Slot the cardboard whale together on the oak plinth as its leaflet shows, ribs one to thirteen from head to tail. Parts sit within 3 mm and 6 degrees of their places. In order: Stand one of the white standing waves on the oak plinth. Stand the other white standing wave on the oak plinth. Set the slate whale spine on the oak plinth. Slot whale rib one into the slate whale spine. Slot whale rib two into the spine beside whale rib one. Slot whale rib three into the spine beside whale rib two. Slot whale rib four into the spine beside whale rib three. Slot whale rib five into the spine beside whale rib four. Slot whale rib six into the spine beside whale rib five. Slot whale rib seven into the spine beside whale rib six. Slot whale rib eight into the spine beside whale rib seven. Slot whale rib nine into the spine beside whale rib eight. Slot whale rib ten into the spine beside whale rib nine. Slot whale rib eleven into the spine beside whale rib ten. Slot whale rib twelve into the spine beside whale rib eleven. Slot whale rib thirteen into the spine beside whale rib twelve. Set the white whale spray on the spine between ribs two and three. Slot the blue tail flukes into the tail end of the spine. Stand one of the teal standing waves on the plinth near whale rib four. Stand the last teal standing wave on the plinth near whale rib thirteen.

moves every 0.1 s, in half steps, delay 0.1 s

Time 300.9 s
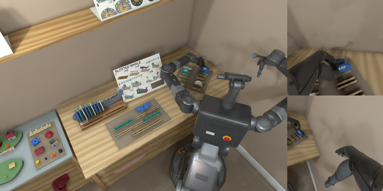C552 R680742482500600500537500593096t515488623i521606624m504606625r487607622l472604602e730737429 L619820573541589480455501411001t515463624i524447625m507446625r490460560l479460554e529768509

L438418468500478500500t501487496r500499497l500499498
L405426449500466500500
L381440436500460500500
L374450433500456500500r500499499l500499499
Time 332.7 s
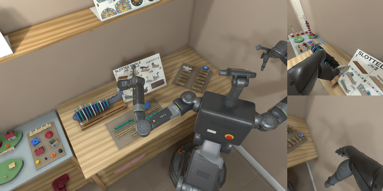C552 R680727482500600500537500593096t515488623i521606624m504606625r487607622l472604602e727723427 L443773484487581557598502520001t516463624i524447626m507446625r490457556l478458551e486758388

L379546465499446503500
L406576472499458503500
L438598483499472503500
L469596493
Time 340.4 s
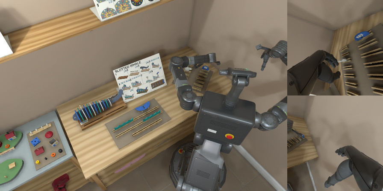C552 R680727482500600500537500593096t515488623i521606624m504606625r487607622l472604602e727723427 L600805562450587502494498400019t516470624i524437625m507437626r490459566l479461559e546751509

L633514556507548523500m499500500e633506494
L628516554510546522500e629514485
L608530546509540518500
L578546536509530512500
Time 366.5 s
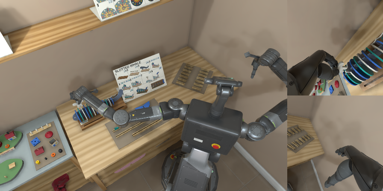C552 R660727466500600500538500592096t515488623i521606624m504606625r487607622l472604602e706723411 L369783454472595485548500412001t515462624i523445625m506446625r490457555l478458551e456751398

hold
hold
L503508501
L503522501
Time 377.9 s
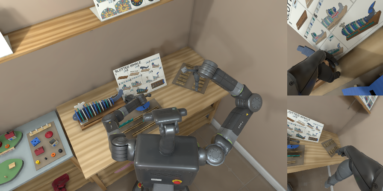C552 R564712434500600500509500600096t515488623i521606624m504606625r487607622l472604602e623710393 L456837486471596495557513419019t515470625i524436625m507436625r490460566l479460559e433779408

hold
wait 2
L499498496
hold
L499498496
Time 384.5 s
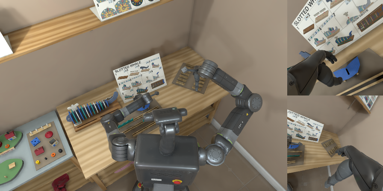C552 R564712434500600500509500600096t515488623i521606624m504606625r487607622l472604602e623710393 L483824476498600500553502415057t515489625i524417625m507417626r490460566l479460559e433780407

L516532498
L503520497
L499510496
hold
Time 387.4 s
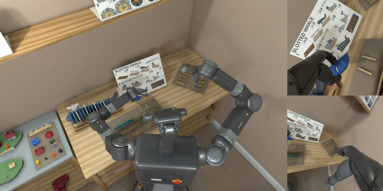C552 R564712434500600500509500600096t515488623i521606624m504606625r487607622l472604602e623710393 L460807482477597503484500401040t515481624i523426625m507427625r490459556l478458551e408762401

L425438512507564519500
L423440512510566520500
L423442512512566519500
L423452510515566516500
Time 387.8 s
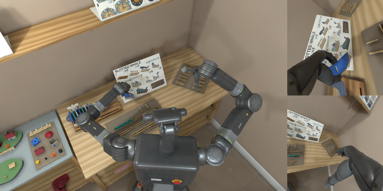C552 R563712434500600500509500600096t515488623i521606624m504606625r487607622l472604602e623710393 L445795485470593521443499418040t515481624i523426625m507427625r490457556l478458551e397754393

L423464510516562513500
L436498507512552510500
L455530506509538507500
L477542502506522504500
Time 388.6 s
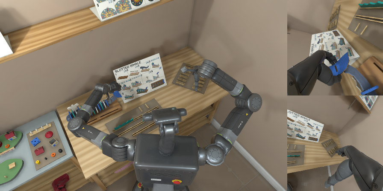C552 R563712434500600500509500600096t515488623i521606624m504606625r487607622l472604602e623710393 L429797489476587543413500451040t515481624i523426625m507427625r490457556l478458551e392753386

hold
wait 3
L504496499
hold
hold
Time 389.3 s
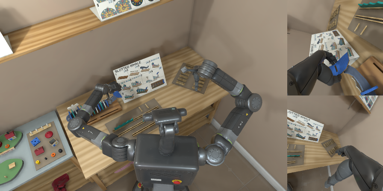C552 R563712434500600500509500600096t515488623i521606624m504606625r487607622l472604602e623710393 L429797489476587543413500451040t515481624i523426625m507427625r490457556l478458551e392753386

hold
L503504497503504501500
L504510494503506503500
L504510494503506503500
L502508495
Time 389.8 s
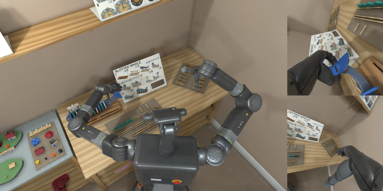C552 R563712434500600500509500600096t515488623i521606624m504606625r487607622l472604602e623710393 L430798489476586545412500453040t515481624i523426625m507427625r490457556l478458551e392754386

L499504498
L499500503
L498496505497500497500
L498494505492500495500e508496514
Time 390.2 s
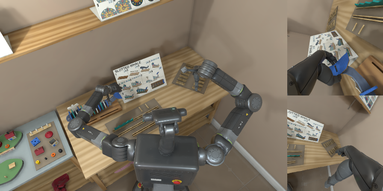C552 R563712434500600500509500600096t515488623i521606624m504606625r487607622l472604602e623710393 L430799489476586545411499454040t515481624i523426625m507427625r490457556l478458551e392754386

L496494506481500490500
L498496507471500485500
L498496507465500481500
L498496507465500481500
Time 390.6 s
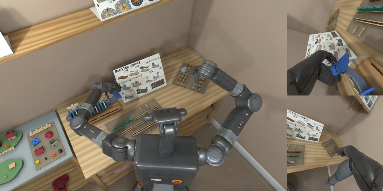C552 R563712434500600500509500600096t515488623i521606624m504606625r487607622l472604602e623710393 L429799490483593532411500454040t515481624i523426625m507427625r490457556l478458551e397754393

L498498505467500481500t499489498i501505500m499506498
L499502503469500482500
L500506500473500485500
L500510500477500490500
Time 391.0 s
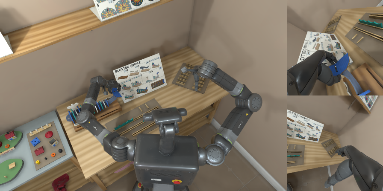C552 R563712434500600500509500600096t515488623i521606624m504606625r487607622l472604602e623710393 L429800491496599511411502454040t513481624i524426625m506426625r490457556l478458551e405754402

L499514498485498495500
L500518496t502489499i499505499
hold
hold
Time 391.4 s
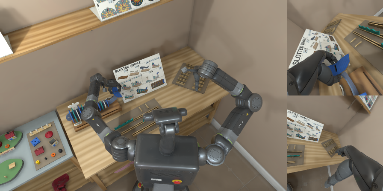C552 R564712434500600500509500600096t515488623i521606624m504606625r487607622l472604602e623710393 L430801491500600502411501454040t513480624i524425626m506425625r490457556l478458551e408754405

L494508496500500500500
hold
hold
hold
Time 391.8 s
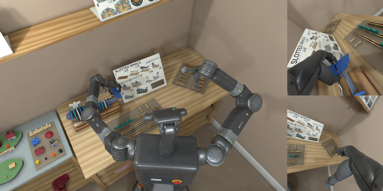C552 R563712434500600500509500600096t515488623i521606624m504606625r487607622l472604602e623710393 L429802490501600502411502454040t514480624i524425625m506426625r490457556l478458551e408754404

hold
L499502498494498500500t502489498
L501502497484496493500
L502502499482496492500
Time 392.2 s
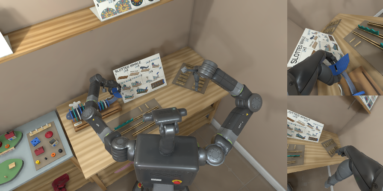C552 R563712434500600500509500600096t515488623i521606624m504606625r487607622l472604602e623710393 L429802490503600498412501453040t514480624i524425625m506426625r490457556l478458551e410753407

L501504497
L501506497496500500500
hold
hold
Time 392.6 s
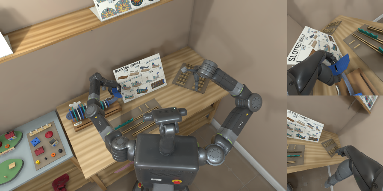C552 R563712434500600500509500600096t515488623i521606624m504606625r487607622l472604602e623710393 L430803490506600493412502452040t515481624i524426625m506427625r490457556l478458551e414753409

hold
hold
L500504500496500501500
L503504501489502498500
L505506502487504499500
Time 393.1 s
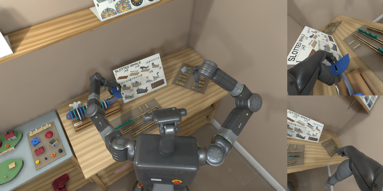C552 R563712434500600500509500600096t515488623i521606624m504606625r487607622l472604602e623710393 L430803490506599491412501452040t515481624i524426625m506427625r490457556l478458551e417752412

L504508500
L502506499t501489498i499507499m500503500
Lt501493499i499506499m500500501
L498502494500500500500t501492499i499507499
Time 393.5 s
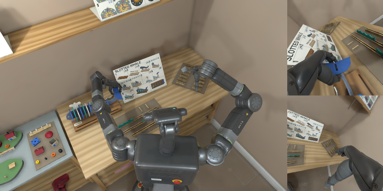C552 R564712434500600500509500600096t515488623i521606624m504606625r487607622l472604602e623710393 L431804491507599486411499454036t515479624i524425625m506430624r490457556l478458551e422750415

L499502496t501491499i499508499m500502500
Lt501490498
hold
hold
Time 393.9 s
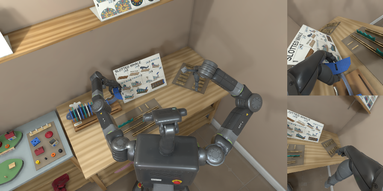C552 R564712434500600500509500600096t515488623i521606624m504606625r487607622l472604602e623710393 L431804490507599486411500454036t515478624i524425625m506430625r490457556l478458551e423750416

hold
hold
L499502496496498500500
hold
hold
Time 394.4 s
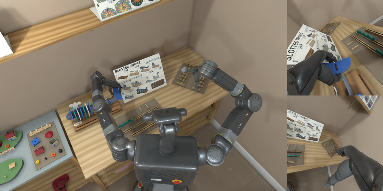C552 R563712434500600500509500600096t515488623i521606624m504606625r487607622l472604602e623710393 L430804490508599485411500454036t515478624i524425625m506430625r490457556l478458551e425749417

hold
hold
hold
hold
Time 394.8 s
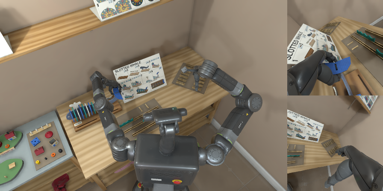C552 R564712434500600500509500600096t515488623i521606624m504606625r487607622l472604602e623710393 L431804490508598484411500454036t515478624i524425625m506430625r490457556l478458551e427748418

hold
L499498496
L499496496
L496494495
L496492495
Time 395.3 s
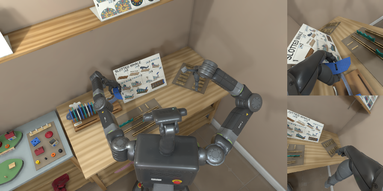C552 R563712434500600500509500600096t515488623i521606624m504606625r487607622l472604602e623710393 L430803490508598484411499454036t515478624i524425625m506430625r490457556l478458551e426748417

L495490493i499510498m501502499
L495490493
L493490494t500495500i499507499m501500500
L494490496t500493499i499507499
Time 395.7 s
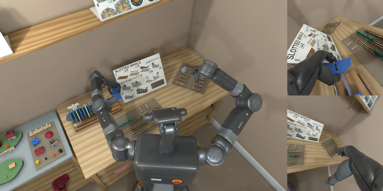C552 R563712434500600500509500600096t515488623i521606624m504606625r487607622l472604602e623710393 L429802490507598484411499453031t515476624i523429625m507431625r490457556l478458551e423748416

L496490495t501492499m499504499
L498488494t501493499i500502500m499506499
L498486494t501497499m499505499
L499484496t500502500i500501500m500502500
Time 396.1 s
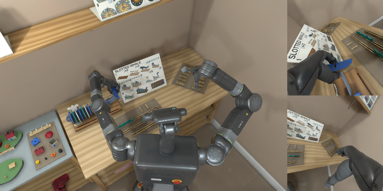C552 R563712434500600500509500600096t515488623i521606624m504606625r487607622l472604602e623710393 L428801489507598484411499454020t516468623i523432624m506433624r490457556l478458551e422748416

L501484497t500503501m500502500r500501502l500501501
L503484497l501501502
L503484497r500501503
Lt500499500i500501500m500501500l501500502
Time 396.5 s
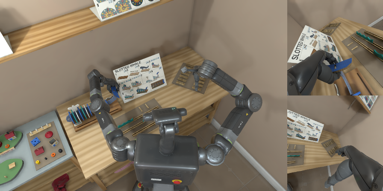C552 R563712434500600500509500600096t515488623i521606624m504606625r487607622l472604602e623710393 L428798489507598484411499453022t515471623i523433624m506435625r490458558l479459553e421747415

Lt500501501i501499501m500501501r500502508l500502507
Lt500498501i501502501m500503501
Lm500504501
Lt500496500i500505500m500505500
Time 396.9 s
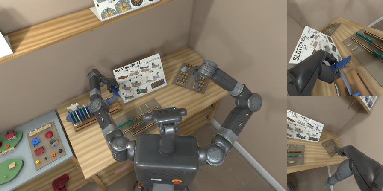C552 R563712434500600500509500600096t515488623i521606624m504606625r487607622l472604602e623710393 L428797489508598484411499453019t515470624i524434625m506437626r490460565l478461559e421747415

Lt500495500i500505500m500506500
Li500505500m500506500
L500500496t500496500i500505500m500506500
Lt499496500i500505500m500506500
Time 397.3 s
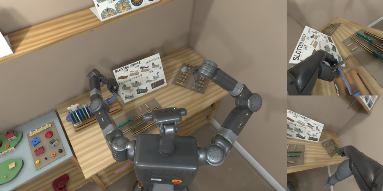C552 R563712434500600500509500600096t515488623i521606624m504606625r487607622l472604602e623710393 L428797489508598484411499454008t516465624i524440626m506444626r490460566l478461559e421747415

Lt499496500i500506500m500505500
Lt500496500i500506500
Lt500495500i500506500
Lt500499499i499503499m500501499
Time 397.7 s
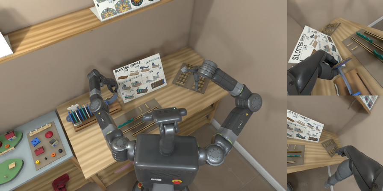C552 R563712434500600500509500600096t515488623i521606624m504606625r487607622l472604602e623710393 L428798489507598484412499453000t515462625i525445626m506449626r490460566l478461559e421747415

Lt501495498m500503498
L502492495t501490496i498504497m500505497r500500497l501499498
L502490495t501488496i499505498
L502490495m500505498r500500497l501499497
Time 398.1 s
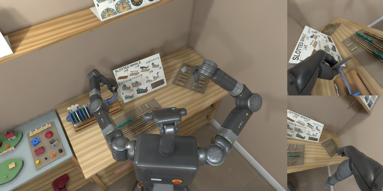C552 R563712434500600500509500600096t515488623i521606624m504606625r487607622l472604602e623710393 L428797489507598484412499453000t516458623i523448624m506451624r490460564l479460558e420747414

L504488494t500492497r500500497
L504486494500498500500l501500498
L503484492500496500500r500500497l500500498
L505484490500492500500l500500498
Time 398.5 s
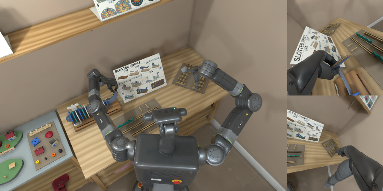C552 R563712434500600500509500600096t515488623i521606624m504606625r487607622l472604602e623710393 L428795488508598484412499452000t516458623i524448625m507451625r490460561l479460555e417748412

L509484486500488500500r500499497l500500498e456504468
L512484480500484500500t499492497l500499498
L515486473500480500500r500499497l500499498
L520488469502476499500l500499498
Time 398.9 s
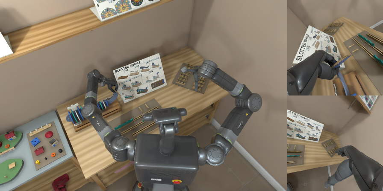C552 R563712434500600500509500600096t515488623i521606624m504606625r487607622l472604602e623710393 L430793485509598485417498444000t516458623i524448625m507451625r490459558l478459553e407749405

L526492467503474501500r500499498l500499498
L531496464501470502500
L539498468500468500500r500499499
L545502472500466500500r500499499
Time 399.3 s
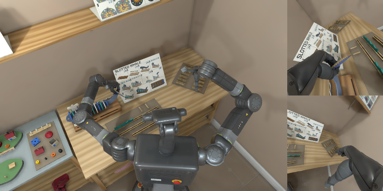C552 R563712434500600500509500600096t515488623i521606624m504606625r487607622l472604602e623710393 L436792479510599487430498428000t516458623i524448625m507451625r490458556l478458551e397750394

L550504481503464501500t498492497
L555508487501464502500
L561510496502462499500
L568514504502460499500
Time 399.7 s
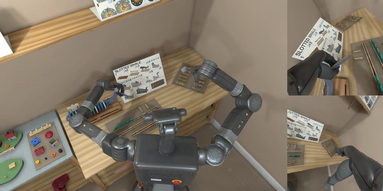C552 R563712434500600500509500600096t515488623i521606624m504606625r487607622l472604602e623710393 L446794477512599491450498414000t515458623i524448625m507451625r490457556l478458551e394750390

L569520508503460501500
L570522510501460502500i499502499
L568528510501458502500
L565532507501458502500
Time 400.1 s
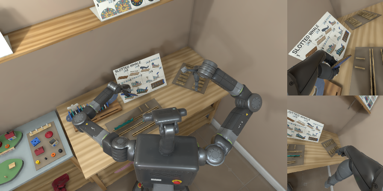C552 R563712434500600500509500600096t515488623i521606624m504606625r487607622l472604602e623710393 L458798478513599495471499404000t515458623i523448625m507451625r490457556l478458551e397752393

L562538504503460501500
L558542501503460501500t498492497e541524534
L553544499501462502500
L546544497501462502500
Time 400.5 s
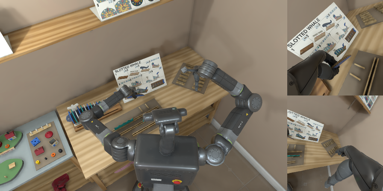C552 R563712434500600500509500600096t515488623i521606624m504606625r487607622l472604602e623710393 L471807480513599499502499400000t515458623i523448625m507451625r490457556l478458551e406758402

L537546496501464502500
L533546496503466501500t497492497
L526544496503470501500
L520544497501472502500
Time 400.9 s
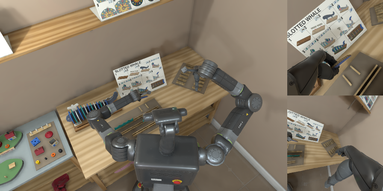C552 R564712434500600500509500600096t515488623i521606624m504606625r487607622l472604602e623710393 L478817480512599503525500403000t515458623i523448625m507451625r490457556l478458551e414765405

L515540499501476502500
L511536500501478502500
L508532499501482502500
L504528499501486502500
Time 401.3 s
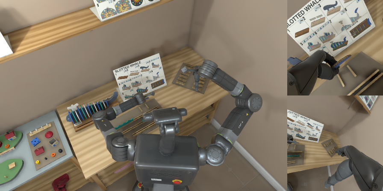C552 R564712434500600500509500600096t515488623i521606624m504606625r487607622l472604602e623710393 L480825480510599505539501408000t515458623i523448625m507451625r490457556l478458551e421770407

L502524499501490502500
L502522499
L500518500500498500500e508502503
L501514502t497492497
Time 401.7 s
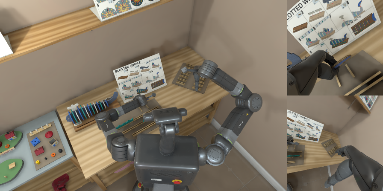C552 R564712434500600500509500600096t515488623i521606624m504606625r487607622l472604602e623710393 L480830480509599505543501410000t515458623i523448625m507451625r490457556l478458551e423772407

L501508502
L502508499
L499506498
L499504498t496492497
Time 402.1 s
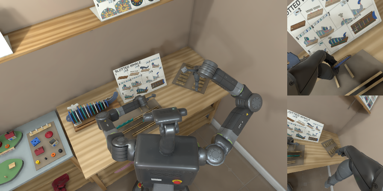C552 R564712434500600500509500600096t515488623i521606624m504606625r487607622l472604602e623710393 L480832480510599506543501410000t515458623i523448625m507451625r490457556l478458551e424773407

L499502498
hold
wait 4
L498496501
hold
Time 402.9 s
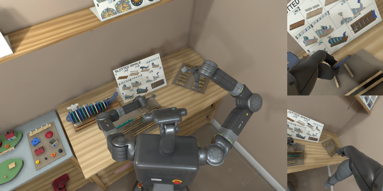C552 R564712434500600500509500600096t515488623i521606624m504606625r487607622l472604602e623710393 L480832480510599506543501410000t515458623i523448625m507451625r490457556l478458551e424773407

hold
hold
hold
L501502497499500503500
L501506497497502508500
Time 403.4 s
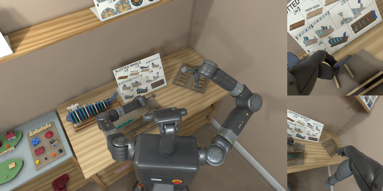C552 R564712434500600500509500600096t515488623i521606624m504606625r487607622l472604602e623710393 L480832481509599505543501410000t515458623i523448625m507451625r490457556l478458551e424773407

L503510497495504508500
L501510497495504508500
L501510497497504508500
L501508497498504507500
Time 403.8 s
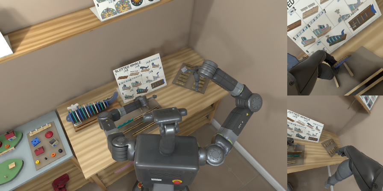C552 R564712434500600500509500600096t515488623i521606624m504606625r487607622l472604602e623710393 L480835480504600502541500409000t515458623i523448625m507451625r490457556l478458551e426773408

L501506497
hold
hold
hold
